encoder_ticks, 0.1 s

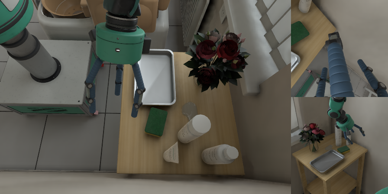R joints 25 18 43 89 -62 40 29, 571 -439 206, -13 -57 -81, 3 -82 57, 105. Torso joints 161. Camera 646 -593 655, 1 37 -93, 100 1 2
2332,2250,2542,3058,1341,2507,2373,105,161

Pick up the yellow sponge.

2321,2262,2593,2987,1358,2463,2619,105,161
